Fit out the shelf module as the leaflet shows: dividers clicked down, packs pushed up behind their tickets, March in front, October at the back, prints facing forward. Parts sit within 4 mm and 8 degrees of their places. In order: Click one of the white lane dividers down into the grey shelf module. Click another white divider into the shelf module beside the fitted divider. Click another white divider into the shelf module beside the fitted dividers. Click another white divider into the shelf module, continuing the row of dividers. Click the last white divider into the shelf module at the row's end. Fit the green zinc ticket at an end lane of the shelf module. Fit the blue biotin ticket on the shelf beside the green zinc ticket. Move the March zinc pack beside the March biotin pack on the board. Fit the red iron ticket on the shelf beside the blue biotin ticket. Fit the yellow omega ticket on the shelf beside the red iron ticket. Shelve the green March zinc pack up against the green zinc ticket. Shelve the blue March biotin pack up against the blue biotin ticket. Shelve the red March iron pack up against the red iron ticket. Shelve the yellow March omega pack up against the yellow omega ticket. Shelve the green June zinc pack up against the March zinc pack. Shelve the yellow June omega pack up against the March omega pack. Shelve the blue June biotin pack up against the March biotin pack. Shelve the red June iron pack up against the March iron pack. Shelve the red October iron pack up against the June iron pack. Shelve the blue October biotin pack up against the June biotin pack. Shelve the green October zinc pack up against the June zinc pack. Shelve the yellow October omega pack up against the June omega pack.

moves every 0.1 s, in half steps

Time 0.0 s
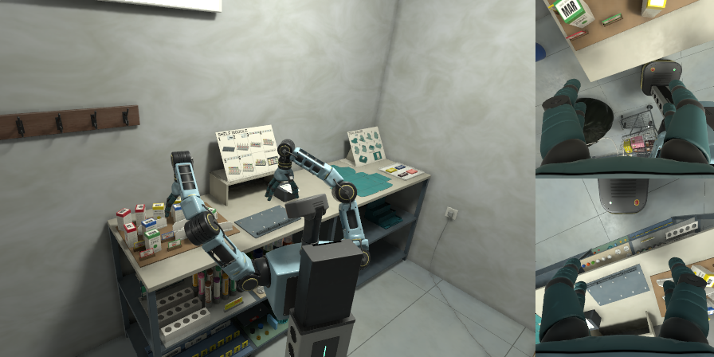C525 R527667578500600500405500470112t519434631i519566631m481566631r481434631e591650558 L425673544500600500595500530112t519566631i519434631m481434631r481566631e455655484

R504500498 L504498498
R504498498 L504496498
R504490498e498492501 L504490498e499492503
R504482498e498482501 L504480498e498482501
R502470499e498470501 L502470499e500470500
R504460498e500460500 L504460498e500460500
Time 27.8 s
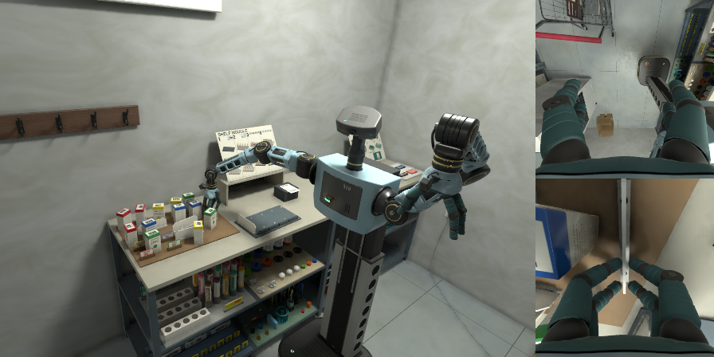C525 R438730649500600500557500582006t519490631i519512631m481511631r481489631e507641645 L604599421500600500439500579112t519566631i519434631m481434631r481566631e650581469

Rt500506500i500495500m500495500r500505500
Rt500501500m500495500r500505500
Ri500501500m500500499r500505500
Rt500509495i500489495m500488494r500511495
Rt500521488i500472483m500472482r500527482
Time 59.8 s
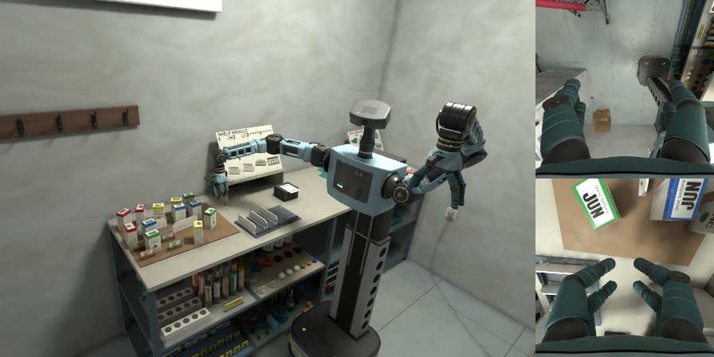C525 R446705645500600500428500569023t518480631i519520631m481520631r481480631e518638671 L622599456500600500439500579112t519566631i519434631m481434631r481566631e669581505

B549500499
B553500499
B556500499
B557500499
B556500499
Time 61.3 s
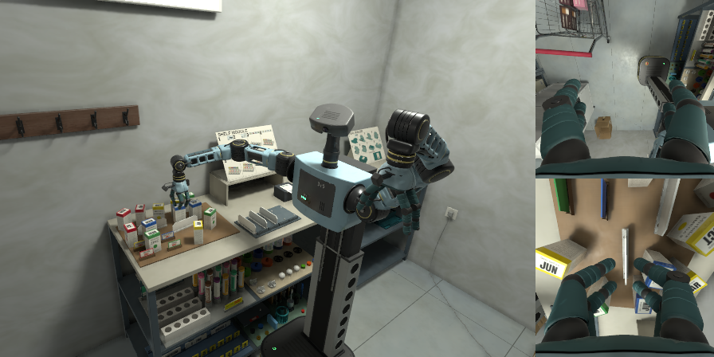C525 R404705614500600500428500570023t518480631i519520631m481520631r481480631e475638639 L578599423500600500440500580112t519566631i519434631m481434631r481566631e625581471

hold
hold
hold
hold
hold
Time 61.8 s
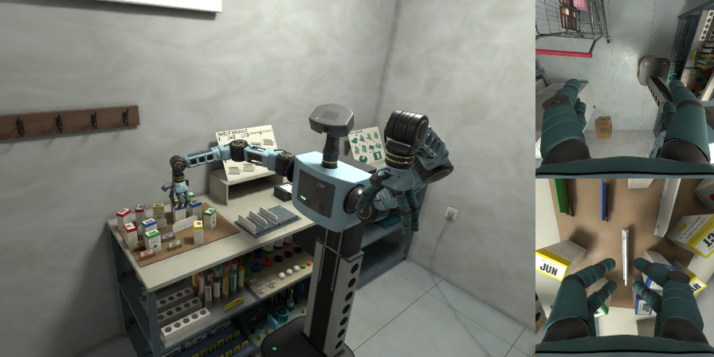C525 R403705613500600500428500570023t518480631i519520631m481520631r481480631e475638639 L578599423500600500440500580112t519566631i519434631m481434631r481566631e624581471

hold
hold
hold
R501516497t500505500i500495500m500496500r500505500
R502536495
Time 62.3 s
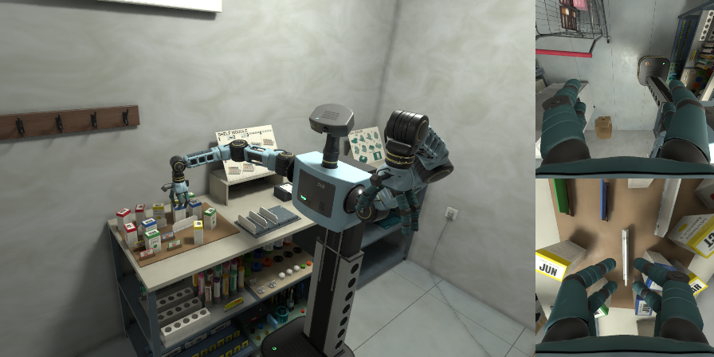C525 R403707613500600500428500570019t518483631i519518631m481518631r481482631e475638638 L578599423500600500440500580112t519566631i519434631m481434631r481566631e624581471

R502564495m500496500
R502582495500498500500t500502499i500496499m500496499r500505499
R501582497t500507497i500489496m500489496r500511496
R501566497t500500501i500499500m500499500r500501500
R502540499t500499501i500502501m500501501r500498501
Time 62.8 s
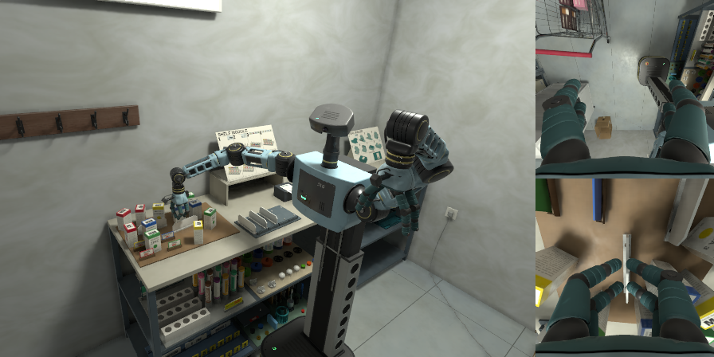C525 R403721612501600500428500569006t518488630i519510629m481511629r481490630e473642635 L578599423500600500440500580112t519566631i519434631m481434631r481566631e624581471

hold
hold
hold
Rr500499500
hold
hold
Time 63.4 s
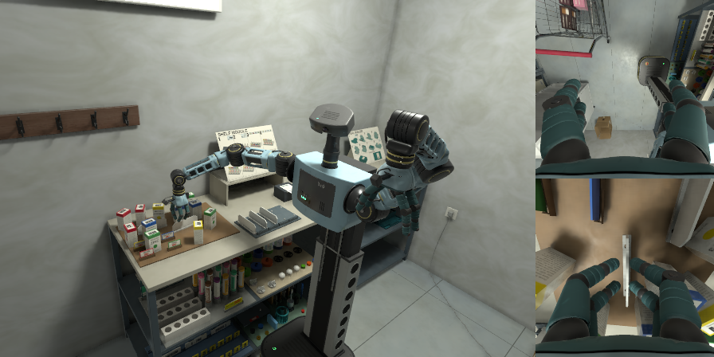C525 R403723612500600500428500569012t518486631i519514631m481514631r481486631e472642634 L578599423500600500440500580112t519566631i519434631m481434631r481566631e624581471

R502476499t500498500i500502500m500502500r500498500
R502450499501500502500
R502412499505500506500
R502400499512502512500
R502456499515502515500
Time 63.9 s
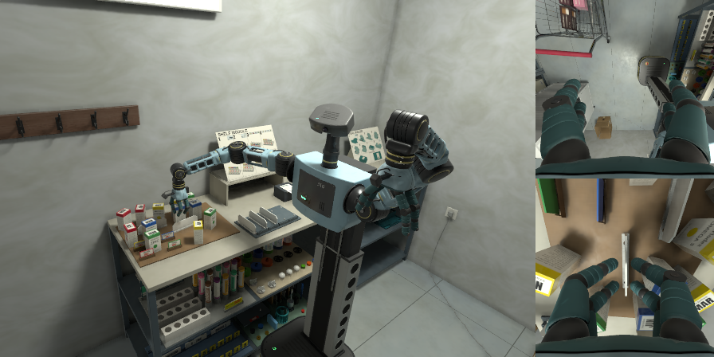C525 R403712612497600502428496569016t518484631i519516631m481516631r481484631e475640638 L578599423500600500440500580112t519566631i519434631m481434631r481566631e624581471

R501532497515502515500
R502578499511500510500
R502580499
R503552501
R503524501501500502500
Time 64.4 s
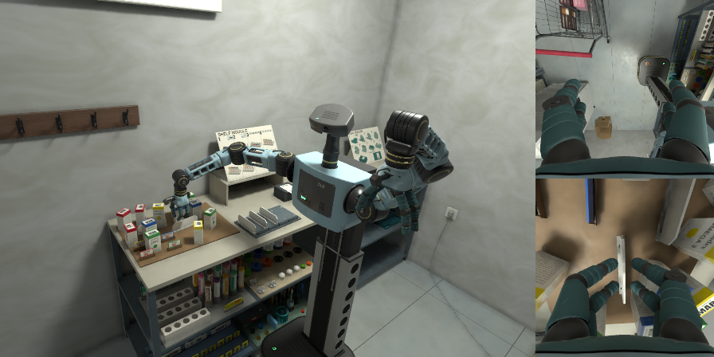C525 R403721612491599510429487569016t518484631i519516631m481516631r481484631e474642637 L577599423500600500440500580112t519566631i519434631m481434631r481566631e624581471

R504506500
hold
hold
hold
hold
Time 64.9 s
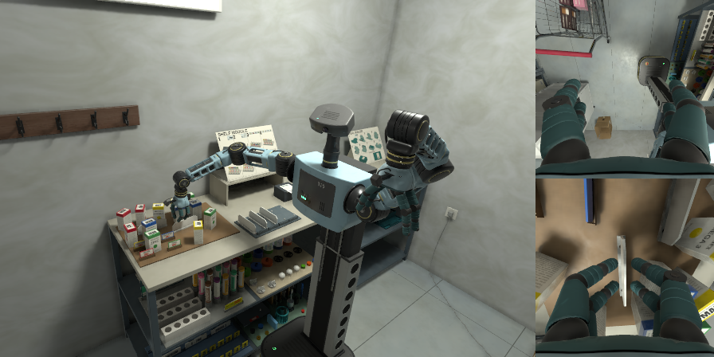C525 R403722612490599510429486569016t518484631i519516631m481516631r481484631e474642637 L578599423500600500440500580112t519566631i519434631m481434631r481566631e624581471

hold
hold
hold
hold
R501514502
R499530503
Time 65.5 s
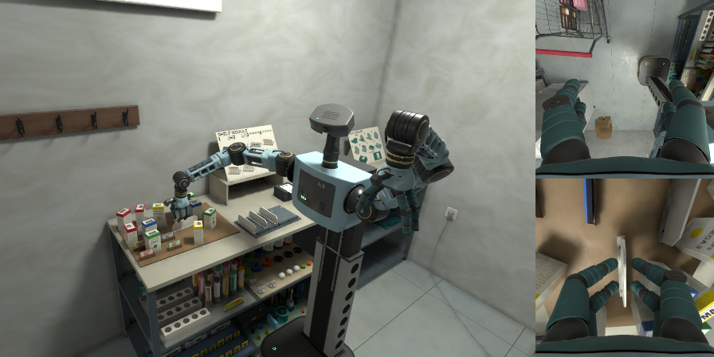C525 R403723612490599510429486569016t518484631i519516631m481516631r481484631e474642637 L578599423500600500440500580112t519566631i519434631m481434631r481566631e624581471

R499540503
R499540503
R501530502
hold
hold
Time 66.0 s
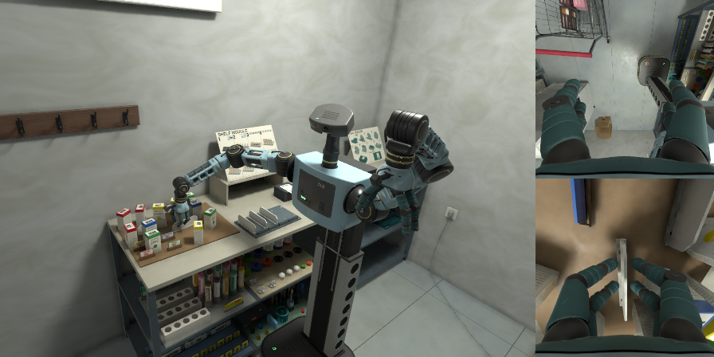C525 R402730613490599510429486569016t518484631i519516631m481516631r481484631e473644634 L578599423500600500440500580112t519566631i519434631m481434631r481566631e624581471

hold
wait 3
Rt500505500i500495500m500496500r500505500
hold
Rt500505500m500496500r500505500
Rt500505500i500495500m500496500r500505500
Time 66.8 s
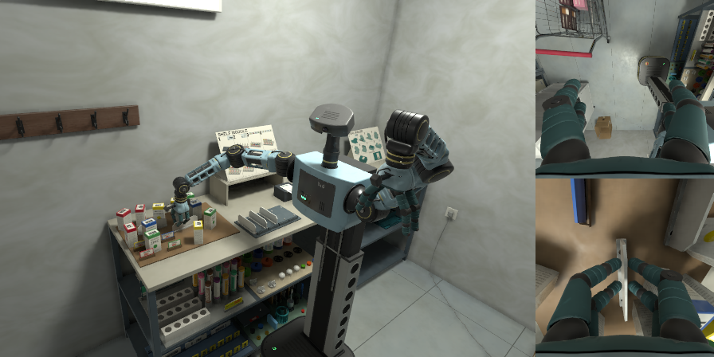C525 R402730613490599510429486569007t518489631i519512631m481512631r481489631e473644634 L578599423500600500440500580112t519566631i519434631m481434631r481566631e624581471

Rt500505500i500495500m500496500r500505500
Rt500505500i500495500m500496500r500505500
Rt500501500i500499500m500496500r500505500
Rt500506497i500491496m500492497r500509496
Rt500517490i500474484m500475485r500525484
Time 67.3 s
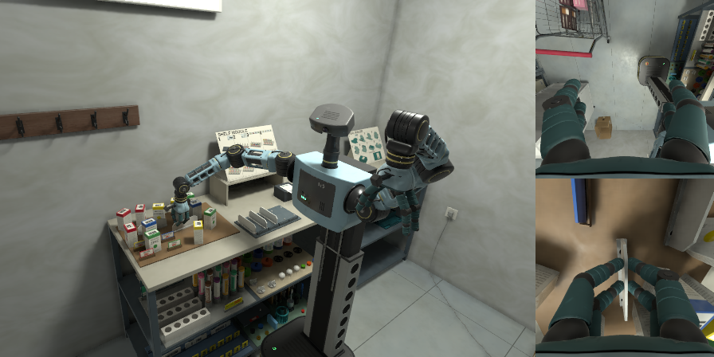C525 R402730613490599510429486569000t518493631i519509631m481509631r481493631e473644634 L578599423500600500440500580112t519566631i519434631m481434631r481566631e624581471

Rt500527482i500461470m500463471r500538470
R503490501t500528480i500459465m500460466r500540465
R504472498t500527481r500539466
R505454498
R505442498
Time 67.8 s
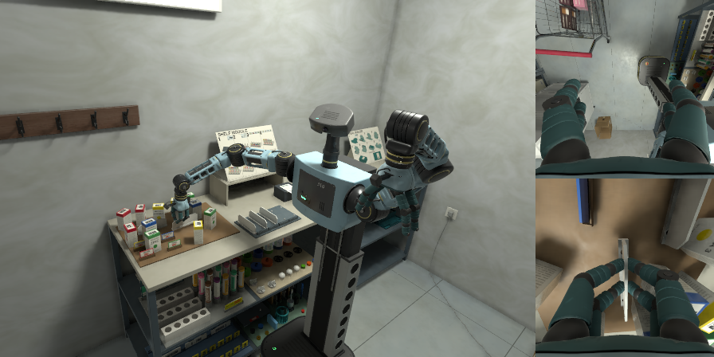C525 R403726612490599510429486569000t518495630i519508630m481508630r481494630e473643636 L578599423500600500440500580112t519566631i519434631m481434631r481566631e624581471

R505422498
R504396498
R518376501500512500500
R542368505497532499500
R575388510497560497500
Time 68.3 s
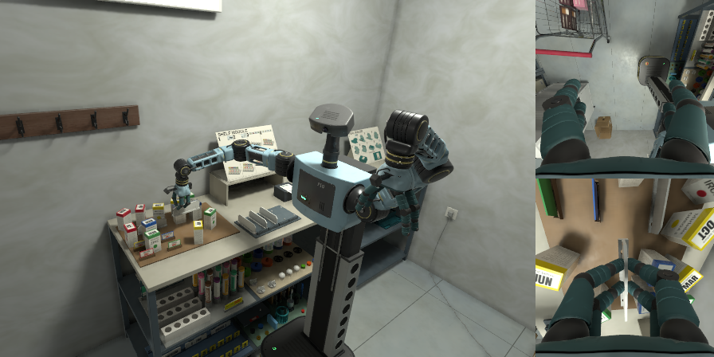C525 R406704612490599510436486575000t518495630i519508630m481508630r481494630e478639642 L578599423500600500440500580112t519566631i519434631m481434631r481566631e624581471

R606424516494588496500
R627460520493606494500
R639486521491616495500e580510565 Le498500501
R641496522491620495500e590516563
R642500519490620498500e602520562
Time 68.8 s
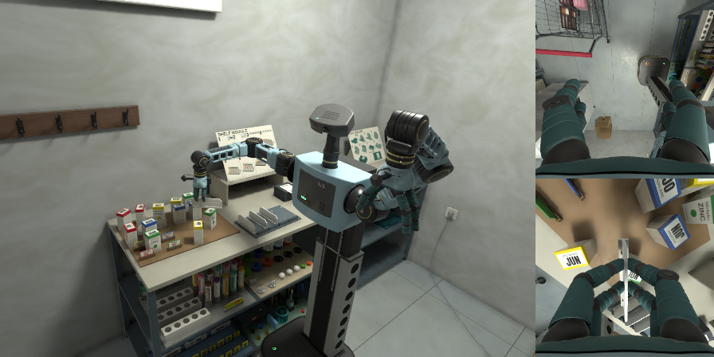C525 R432697616498600508504492600000t518495629i519508630m481508630r481494630e493639655 L578599423500600500440500580112t519566631i519434631m481434631r481566631e624581471

R644502519490620498500e610520556
R642500519491618500500e618520548
R628500517491606500500t500526482
R602500513493584499500
R569500508495558498500
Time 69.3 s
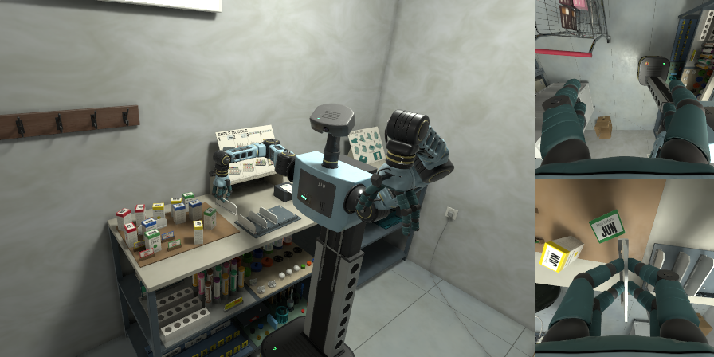C525 R457697620500600502569499572000t518495630i519508630m481508630r481494630e516642665 L578599423500600500440500580112t519566631i519434631m481434631r481566631e624581471

R539500504
R518500501499514498500
hold
hold
hold
R503500501499500498500
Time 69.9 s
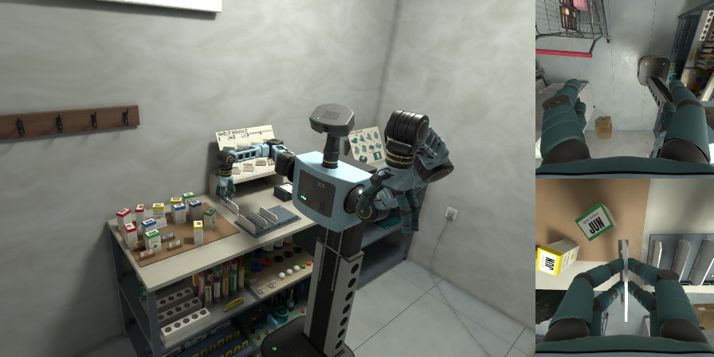C525 R460697620501600501576499565000t518495630i519508630m481508630r481494630e520643666 L578599423500600500440500580112t519566631i519434631m481434631r481566631e624581471

hold
B498500500
B490500500
Rt500526483m500461466 B479500500
B468500501
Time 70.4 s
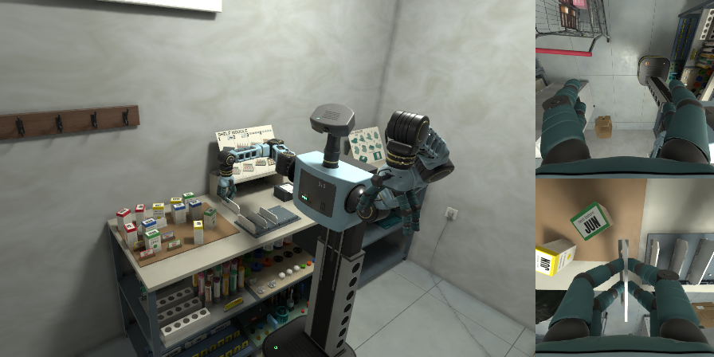C525 R462698621502600501576498565000t518495630i519508630m481508630r481494630e524643668 L579599424500600500440500580112t519566631i519434631m481434631r481566631e628581473

B459501501
B450501501
B443501501
B437500501
B434500501
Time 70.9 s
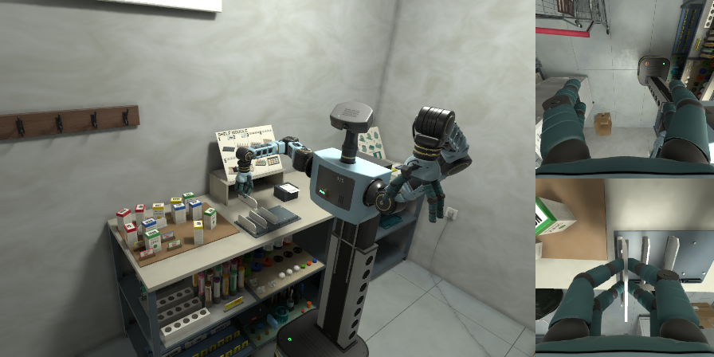C525 R484697638502600501576498565000t518495630i519508630m481508630r481494630e545643684 L603599441500600500440500580112t519566631i519434631m481434631r481566631e649581489

B433501501
B433501501
B435501501
B439500501
B446500501
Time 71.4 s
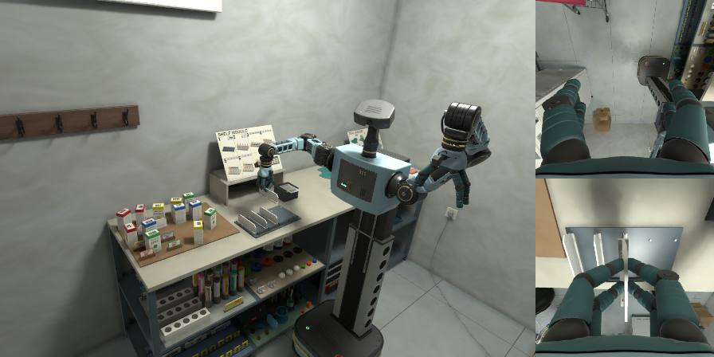C525 R512697658501600501576498565000t518495630i519508630m481508630r481494630e571643704 L632599462500600500439500579112t519566631i519434631m481434631r481566631e677581510

B454500501
B463501501
B472501500
B483500500
R496500495t500525484
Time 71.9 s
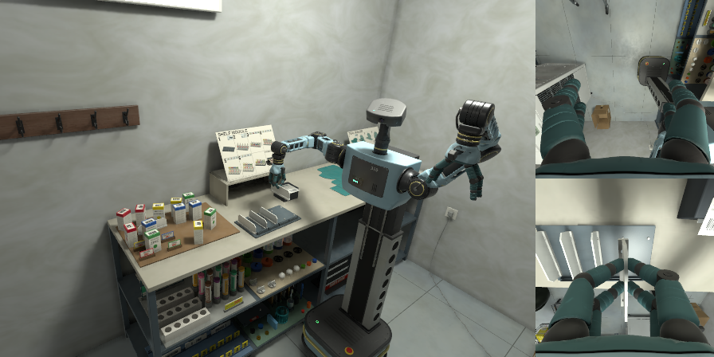C525 R527697669501600501575499566000t518495630i519508630m481508630r481494630e585643715 L647599473499600500439500579112t519566631i519434631m481434631r481566631e691581521

hold
hold
hold
hold
hold
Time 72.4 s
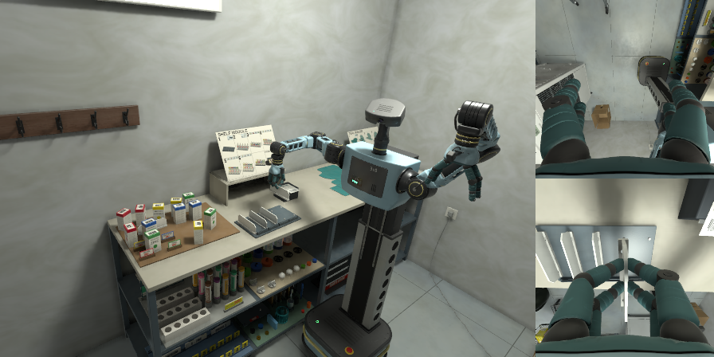C525 R525697668502600501575498566000t518494630i519507630m481508630r481494630e585643715 L645599472500600500439500579112t519566631i519434631m481434631r481566631e691581521

hold
hold
hold
R499526498503500497500
R498558496506502493500
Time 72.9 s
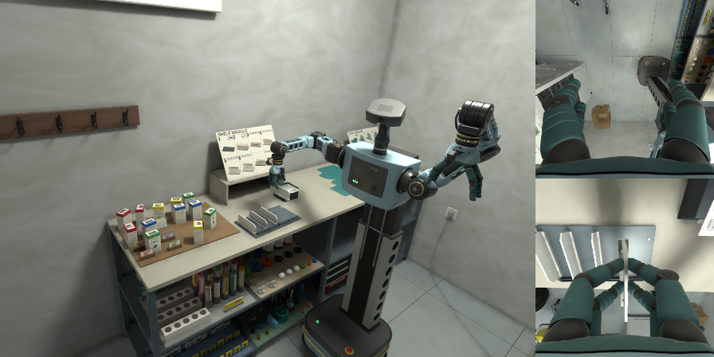C525 R526698668502600501575498566000t518494630i519507630m481508630r481494630e585642715 L645599472500600500439500579112t519566631i519434631m481434631r481566631e691581521

R500602496507502490500e459492492
R498628496e456498489
R502626499503502497500e460500489
R503602501e466502489
R503564501
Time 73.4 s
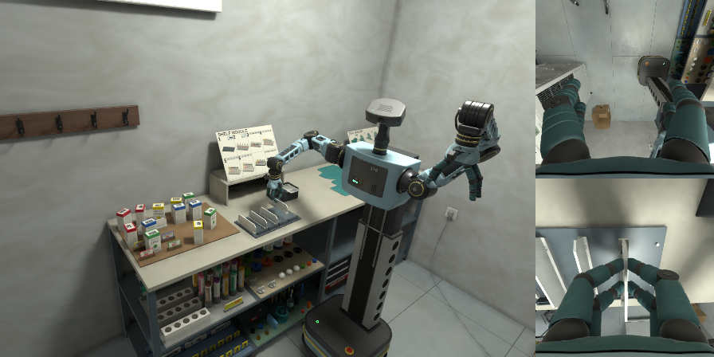C525 R525721668507600505576491564000t518494630i519507630m481508630r481494630e576641713 L645599472500600500439500579112t519566631i519434631m481434631r481566631e691581521

R503530501
hold
Ri500459465m500460465
hold
hold
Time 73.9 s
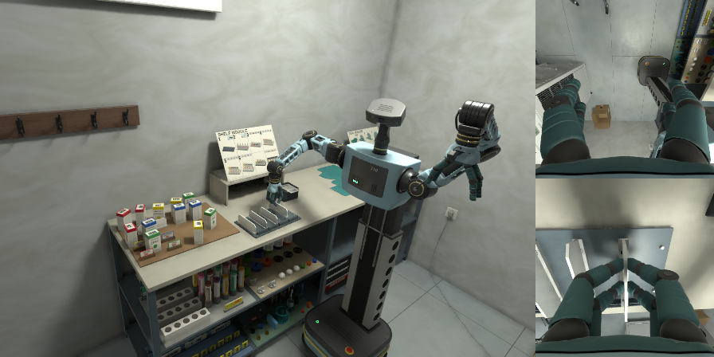C525 R525725668506600505576492564000t518494630i519507630m481507630r481494630e575641712 L646599472500600500439500579112t519566631i519434631m481434631r481566631e691581521

hold
R504508498
R505518498498498501500
R506524499
R504526500
R503526501
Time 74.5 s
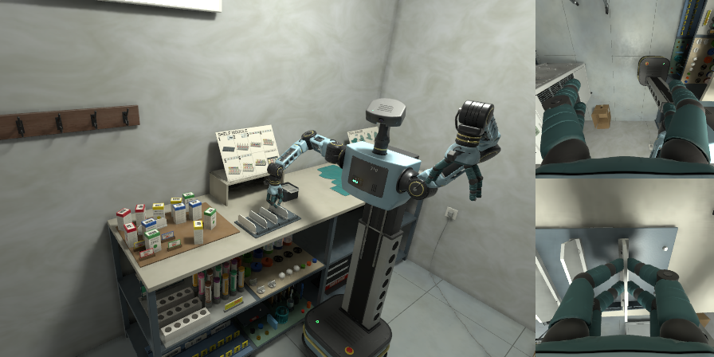C525 R526728667506600504576493565000t518494630i519507630m481507630r481494630e574641712 L646599472500600500439500579112t519566631i519434631m481434631r481566631e691581521

R503524501
R503516501
R503510501
R503506501t500524485r500539465
R503502501
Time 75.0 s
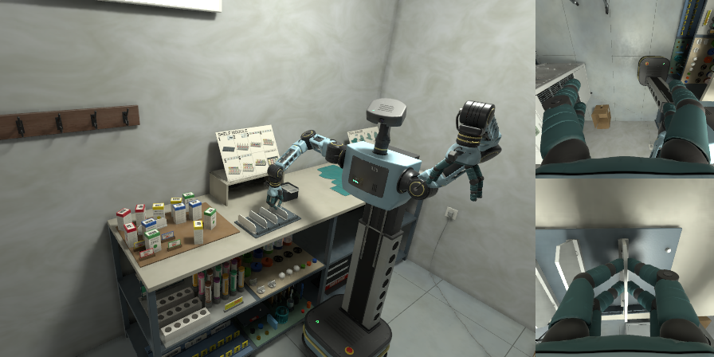C525 R526730667506600504576493565000t518494630i519507630m481507630r481494630e573641711 L646599472500600500439500579112t519566631i519434631m481434631r481566631e691581521

R503500501
hold
hold
hold
R503498501
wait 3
Rt500515492i500472482m500473482r500527482
Rt500503499i500495498m500495498r500505498
Rt500498500i500502500m500502500r500498500
Rt500497500i500504500m500504500r500497500
